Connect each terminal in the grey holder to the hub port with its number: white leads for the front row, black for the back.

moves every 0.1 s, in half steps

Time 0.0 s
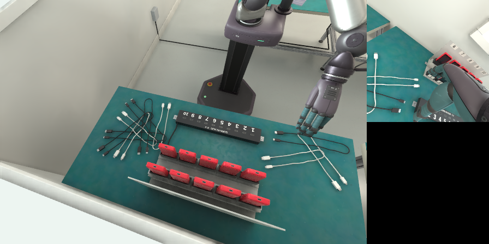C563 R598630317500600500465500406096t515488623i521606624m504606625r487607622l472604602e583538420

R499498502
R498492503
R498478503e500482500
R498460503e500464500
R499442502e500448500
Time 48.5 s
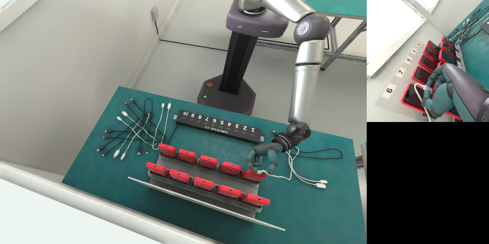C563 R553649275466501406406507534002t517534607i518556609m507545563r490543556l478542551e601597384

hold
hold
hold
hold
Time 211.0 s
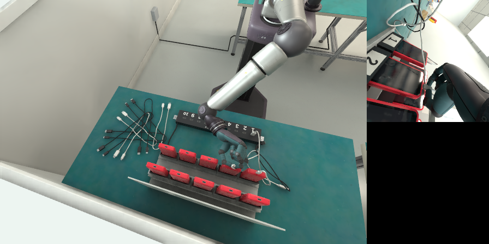C563 R533648279481510402596482480000t515536605i519556609m507545563r490543556l478542551e575588363

R502502501504512505500
R502504501500502507500
R500504503498496503500
hold
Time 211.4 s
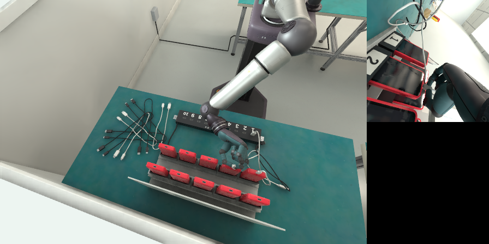C563 R533648279479510403596484477000t515536605i519556609m507545563r490543556l478542551e577587363

hold
hold
hold
R499500502
R500496503
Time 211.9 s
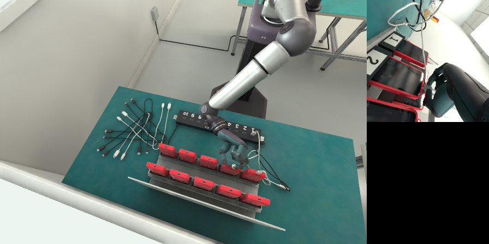C563 R533648279480510403596484478000t515536605i519556609m507545563r490543556l478542551e576588363

R500492503
R500490503498500499500
hold
hold
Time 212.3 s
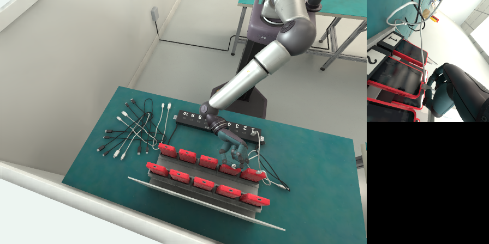C563 R533648279480510403596483478000t516536605i519556609m507545563r490543556l478542551e577587363

hold
hold
hold
R500496500
R501498498
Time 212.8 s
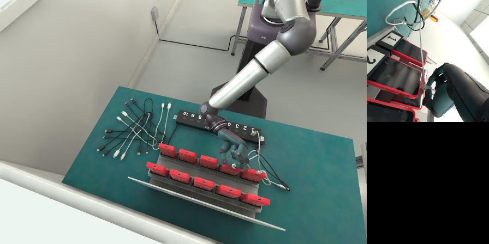C563 R533647279480509403596483478000t516536605i519556609m507545563r490543556l478542551e577587363

hold
R501500498
R500502500
hold
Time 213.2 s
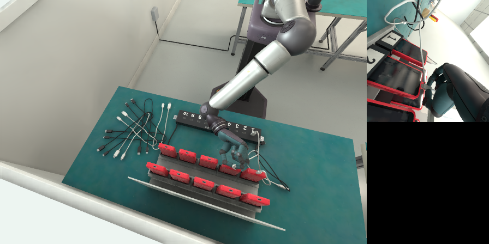C563 R533647279480509403596483478000t516536605i519556609m507545563r490543556l478542551e577587363

R500504503
R500504503
R500504503
R500504503
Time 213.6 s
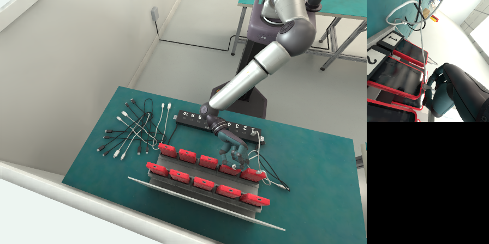C563 R533648279480509403596483478000t516536605i519556609m507545563r490543556l478542551e576587363

hold
hold
hold
R499500502
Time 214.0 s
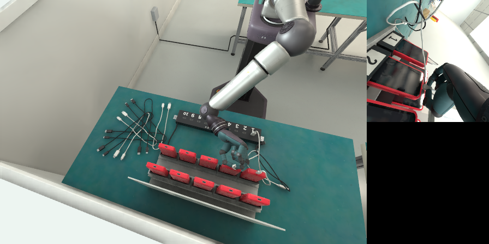C563 R533648279480509403596483478000t515536605i519556609m507545563r490543556l478542551e576588363

R499496502
R499492502
R500492503
R500492507
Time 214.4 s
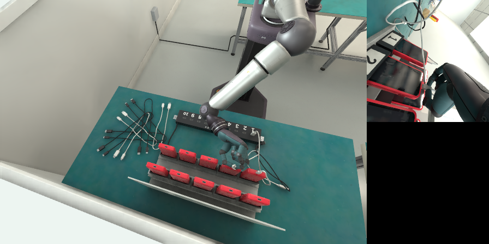C563 R533648279480509403596483478000t516536605i519556609m507545563r490543556l478542551e577587363

R500494510
hold
hold
R499500504
hold
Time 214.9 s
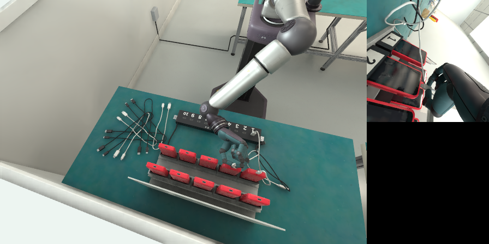C563 R533647280480509403596483478000t516536605i519556609m507545563r490543556l478542551e577586363

R498504503
R499504502
R499504502
R500504503
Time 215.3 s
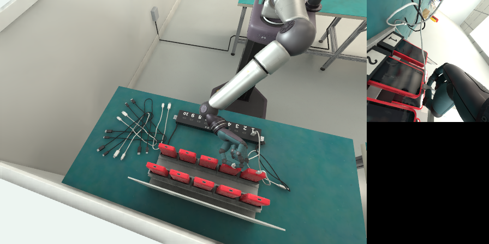C563 R533648280480509403596483478000t516536605i519556609m507545563r490543556l478542551e576587363

R500504503
hold
hold
hold
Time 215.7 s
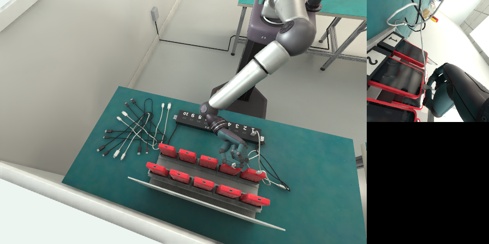C563 R533648280480509403596483478000t515536605i519556609m507545563r490543556l478542551e576587363

hold
R500500503
R500496503
R500494503
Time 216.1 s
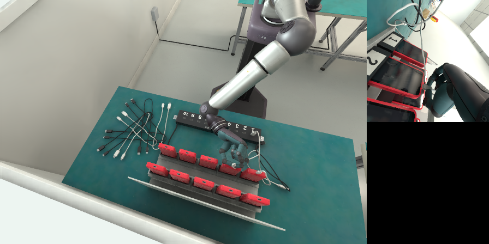C563 R533648280480509403596483478000t515536605i519556609m507545563r490543556l478542551e576587363

R500492503
R501492506
R501492508
hold
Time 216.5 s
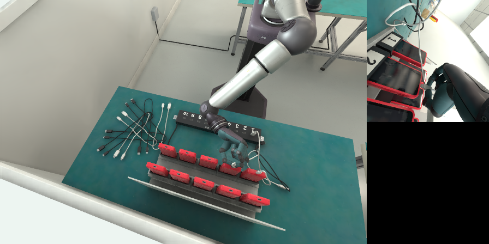C563 R533647280480509403596483478000t516536605i519556609m507545563r490543556l478542551e577586363

hold
R500500503
R500502503
R500504503
R500504503
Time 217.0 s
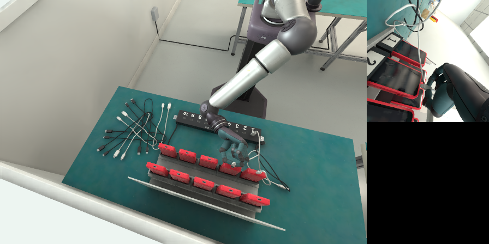C563 R533648280480509403596483478000t516536605i519556609m507545563r490543556l478542551e577586363

R500504503
R499504502
R499504502
hold
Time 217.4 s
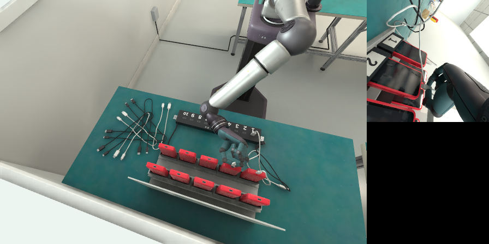C563 R533648280480509403596483478000t515536605i519556609m507545563r490543556l478542551e577587363

hold
hold
hold
R500500503
R500496503
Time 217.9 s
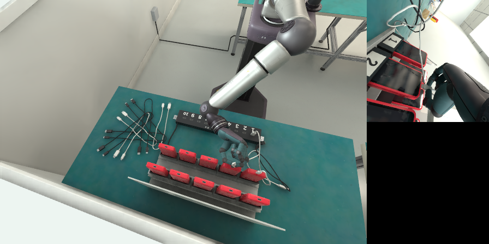C563 R533648280480509403596483478000t515536605i519556609m507545563r490543556l478542551e577587363

R500494503
R499492502
R498494496
R499494492
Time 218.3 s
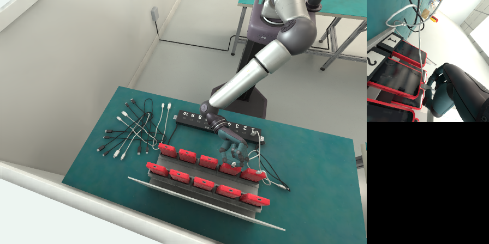C563 R533648280480509403596483478000t516536605i519556609m507545563r490543556l478542551e577586363

R499496492
hold
hold
R500500500
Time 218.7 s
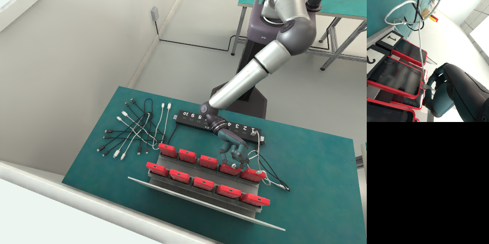C563 R533647279480509403596483478000t516536605i519556609m507545563r490543556l478542551e577587363

hold
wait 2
R499498504500494500500
R500498507500488500500
R498498509500484500500
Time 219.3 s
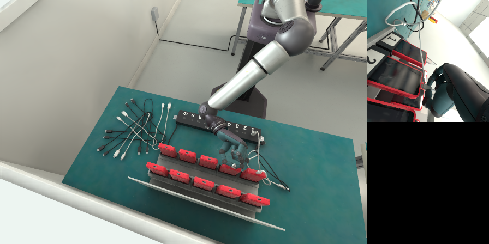C563 R533647279483509402597483481000t516536605i519556609m507545563r490543556l478542551e576587363

R500498507500484500500
hold
R499500502
hold
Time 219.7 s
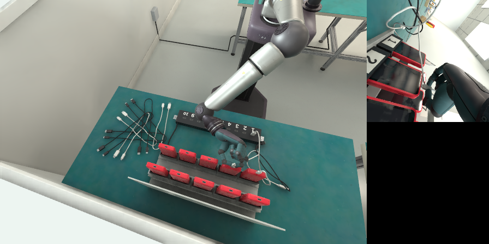C563 R533648280488509401598483487000t516536605i519556609m507545563r490543556l478542551e573589364

R502502501
R502502501
R500504503498498499500
R499504502500492497500
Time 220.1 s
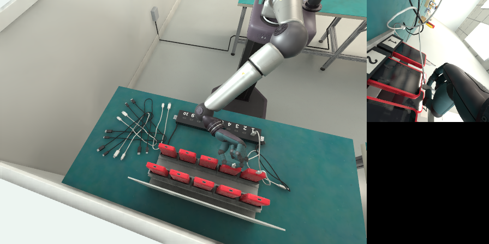C563 R533648279489509401598483487000t516536605i519556609m507545563r490543556l478542551e573590364

R499504502499488494500
R499504502502494497500
R500504500504504501500
R502502501504514505500
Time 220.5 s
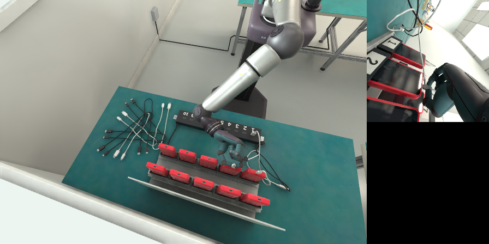C563 R533648279491510401598482490000t515536605i519556609m507545563r490543556l478542551e571591364

R503502502500518507500
R500502503498510503500
R500502503497498500500
R498502503
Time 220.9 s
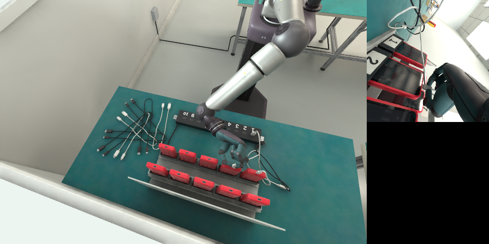C563 R533648279487509401598484486000t515536605i519556609m507545563r490543556l478542551e574589363

R498502503500494497500
hold
hold
hold
hold
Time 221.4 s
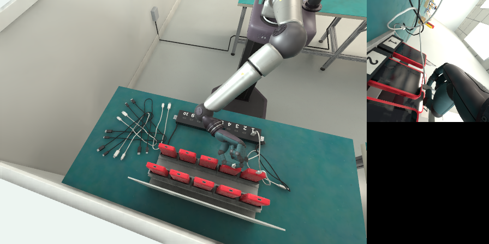C563 R533648279489510401598483488000t515536605i519556609m507545563r490543556l478542551e573590364

R500502503500504503500t505518490i505480486
R500504503501504506500
R500504503495494504500
R499504504488484499500
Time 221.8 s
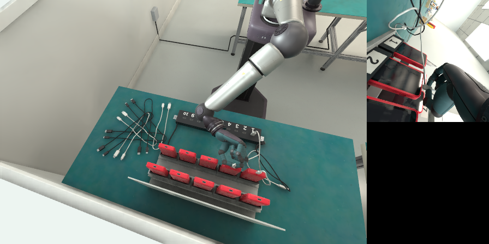C563 R534648279489509401598484488000t515536605i518556609m507545563r490543556l478542551e573590363

R496504505486492492500
R496504505489510487500
R498504503497526483500
R499504502506532485500
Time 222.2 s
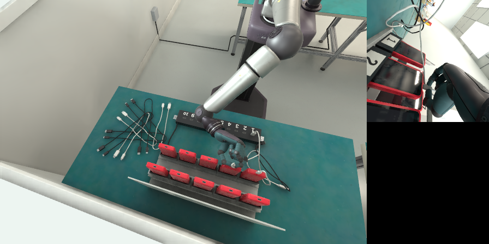C563 R533648280486504401596477485000t515536605i518556609m507545563r490543556l478542551e571592364

R498504499513516489500
R498504499518494496500
R498504499516476505500
R500506500512468511500
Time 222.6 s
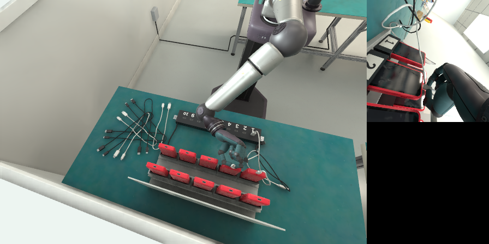C563 R533649279488512402596477485000t515536605i518556609m507545563r490543556l478542551e572589364

R503506502503484517500
R504506505495504516500e518506493
R502506507492514507500
R499506504492512497500
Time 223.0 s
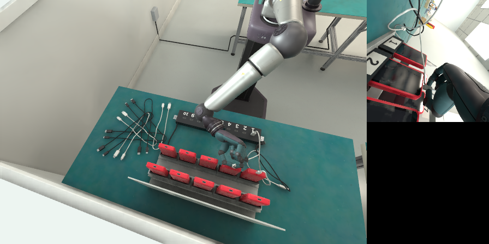C563 R533649279488510401598483487000t515536605i518556609m507545563r490543556l478542551e573590364

hold
hold
R498504503498502496500
hold
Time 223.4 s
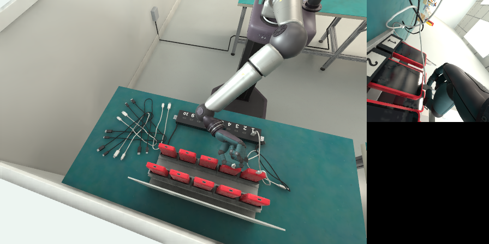C563 R533649279487509401597480485000t515536605i518556609m507545563r490543556l478542551e573590364

hold
hold
R499506502508502499500
R500506500516502499500
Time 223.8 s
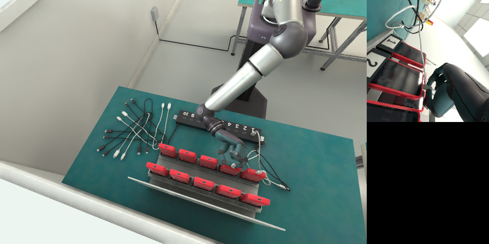C563 R533649279486510401597479485000t515536605i518556609m507545563r490543556l478542551e573590364

R501506498515490506500
R502506501508480513500
R502508504497480518500
R502508507490490517500
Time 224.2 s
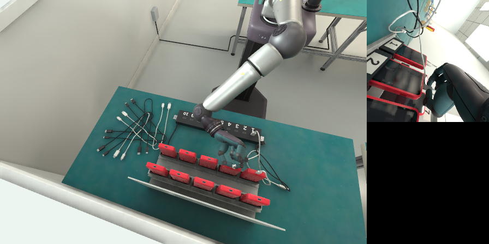C563 R534649279493513401599485491000t514536604i518556609m507545563r490543556l478542551e572591364

R502508507485504514500
R501508506484516508500
R501508506485522504500
R501508506486526499500
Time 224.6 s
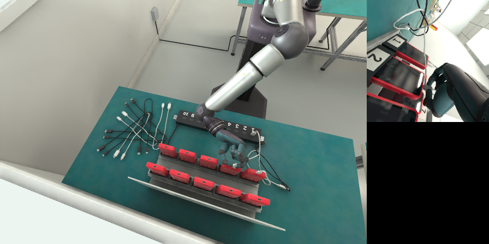C563 R534649280486505401598489486000t514536604i518556609m507545563r490543556l478542551e574591363

R498508506485528494500
R495506506485526487500
R494506505490512480500
R492506504495496476500
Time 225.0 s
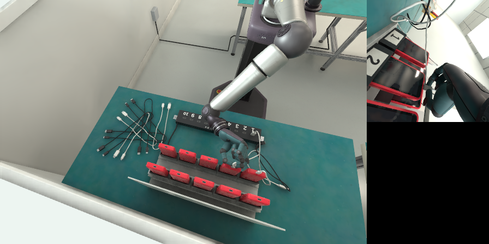C563 R533649280476499403595481477000t514536605i518556609m507545563r490543556l478542551e576589363

R492506504500484480500
R493506502505478484500
R493506502507476488500
R494506501510476490500
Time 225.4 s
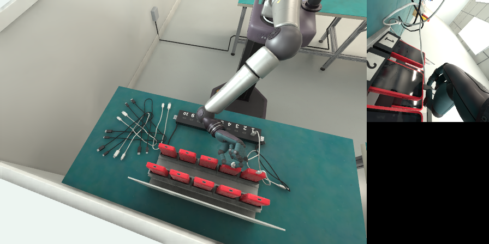C563 R533649280487503401595473487000t514536604i518556609m507545563r490543556l478542551e571593364

R494506501515478493500
R498506499520484500500
R500508497522500507500
R502506497519516514500
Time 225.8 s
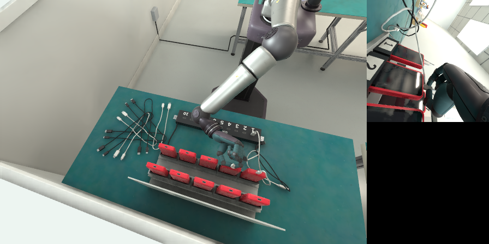C563 R533649279494512401596474491000t514536604i518556609m507545563r490543556l478542551e568593365

R503508502505520516500
R502508507491516516500
R501508508487508511500
hold
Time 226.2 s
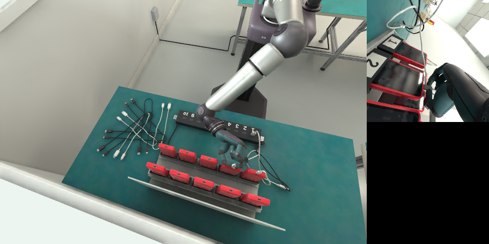C563 R533649279485509401597480484000t514536604i518556609m507545563r490543556l478542551e573590364

hold
hold
hold
R495508504497502490500
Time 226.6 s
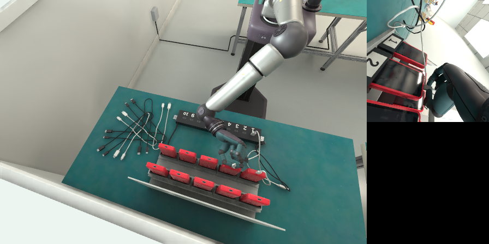C563 R533649279485507401597481484000t514536604i518556609m507545563r490543556l478542551e573590364

R492508504496500482500
R492508504500492483500
R493508502508484489500
R496508502514486501500
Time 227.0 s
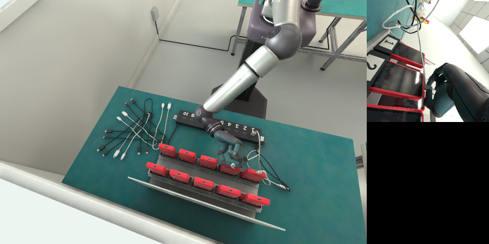C563 R533649279490509401596473488000t514536604i518556609m507545563r490543556l478542551e570592364

R500508500514494511500
R502508501511508518500
R503510502505520521500
R504510505497526520500
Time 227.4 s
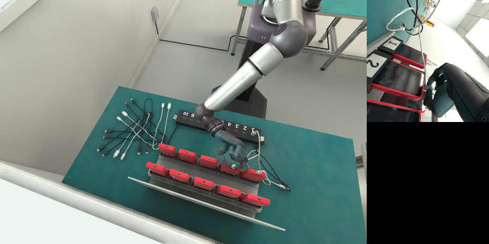C563 R533649279486513402597482484000t514536604i518556609m507545563r490543556l478542551e573590364

R502510507491524518500
R500510507486512512500
R498512509481498506500
R494512508481484496500
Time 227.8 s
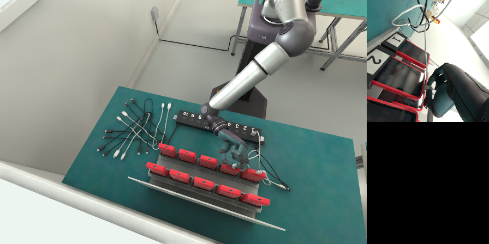C563 R533649280480505402597486480000t514536604i518556609m507545563r490543556l478542551e576588363

R494512508483476490500
R492510507489478484500
R492510507497484480500
R492510504504500481500
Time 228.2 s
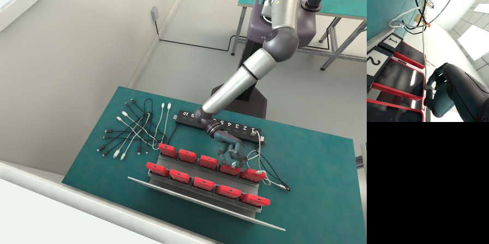C563 R533649280491500400597478491000t514537604i518556609m507545563r490543556l478542551e569595364

R493510502512512484500
R496510502512514497500
R499510502511510508500
R499512502508506513500
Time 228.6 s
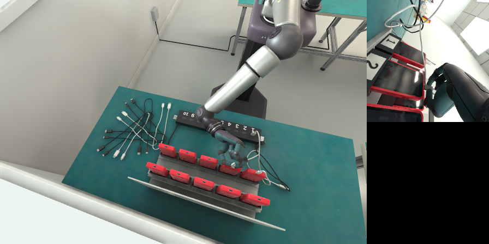C563 R533649280486506401596476485000t514537604i518556609m507545563r490543556l478542551e571592364

hold
R498512503504502505500
hold
hold
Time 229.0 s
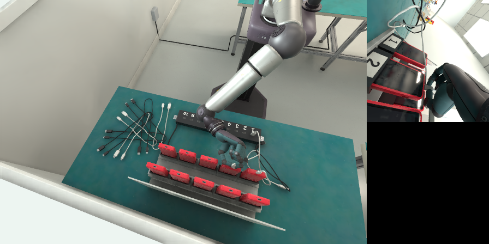C563 R533649279485507401597479484000t514537604i518556609m507545563r490543556l478542551e572591364

R496508502507500498500
R497506500512500497500
R496506499522502494500
R495506496528502493500
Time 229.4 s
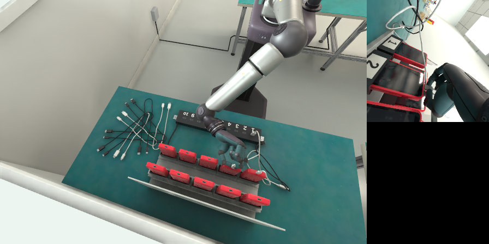C563 R533649279485513402596478483000t514537604i518556609m507545563r490543556l478542551e573590364

R497508498521496498500
R497508500512490504500
R499510504498496509500
R500510507491508508500
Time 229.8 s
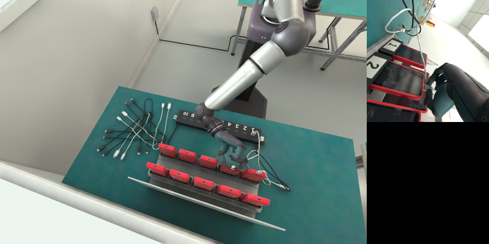C563 R533650279488519403597481484000t514537604i518556609m507545563r490543556l478542551e573588364

R500510507488518503500
R498510506487522498500
R495510506492512491500
R494512505498498486500
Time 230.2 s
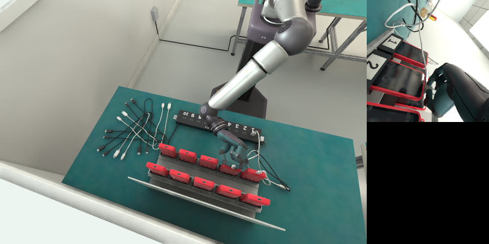C563 R533650279480513403595478478000t514536604i518556609m507545563r490543556l478542551e575587363

R492512504505486486500
R493512502511480488500
R494512501515490496500
R497512500515502503500
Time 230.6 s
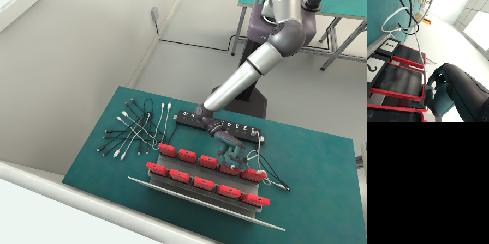C563 R533650279489519402595474484000t514537604i518556609m507545563r490543556l478542551e571589364

R499512502507510508500
R499512504497508508500e516506495
hold
R498512506495502504500
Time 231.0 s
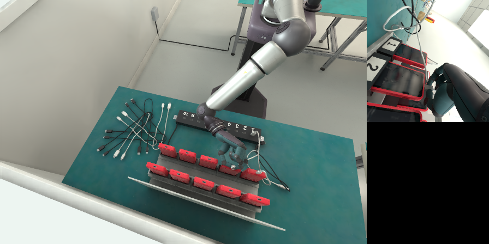C563 R533650279485518403595477481000t514537604i518556609m507545563r490543556l478542551e574588363

hold
hold
hold
R499510504500502507500
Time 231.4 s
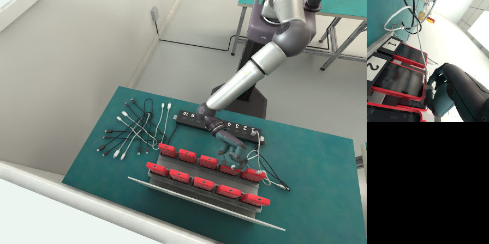C563 R533650279484517403596478481000t514537604i518556609m507545563r490543556l478542551e574589363

R499510504498500513500
R501508506493492512500
R498508506488488506500
R497508508488494496500
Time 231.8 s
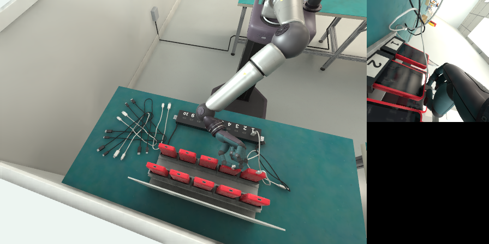C563 R533650279487513402597482485000t514537604i518556609m507545563r490543556l478542551e574590363

R495508506490508490500
R496508505498518486500
R496508502507522488500
R497508500513510492500
